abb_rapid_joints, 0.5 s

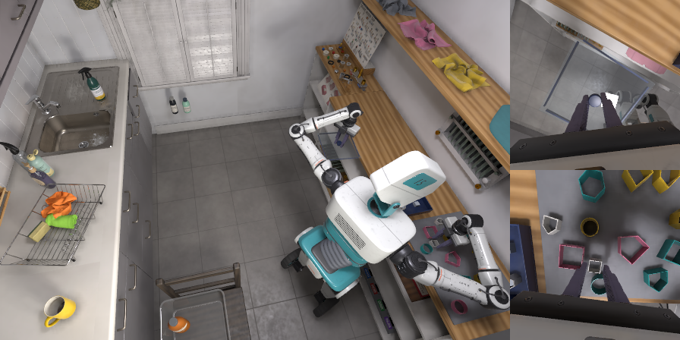R joints 85 59 -78 116 -89 98 -96, 405 -257 54, 0 0 -100, -45 -89 0, 39. L joints 120 88 -92 113 103 -116 43, 321 440 168, -1 0 -100, 25 -97 0, 29. Torso joints 315. Base. Camera -685 -136 1408, 33 45 -83, 84 -54 4
T_ROB_R: MoveAbsJ [85.2,58.8,-77.9,116.1,-88.6,98.3,-96.2], vmax, fine, tool0;
T_ROB_R: g_MoveTo 39.2;
T_ROB_L: MoveAbsJ [120.4,88.2,-92.0,113.4,103.4,-115.7,42.6], vmax, fine, tool0;
T_ROB_L: g_MoveTo 28.7;
Set_torso [315.3];
Set_base [0.0,0.0,0.0];

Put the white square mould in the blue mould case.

T_ROB_R: MoveAbsJ [82.2,59.1,-79.4,116.4,-91.8,95.2,-96.4], vmax, fine, tool0;
T_ROB_R: g_MoveTo 29.2;
T_ROB_L: MoveAbsJ [120.4,88.1,-92.0,113.3,103.4,-115.8,42.6], vmax, fine, tool0;
T_ROB_L: g_MoveTo 18.9;
Set_base [-0.2,-0.1,0.0];
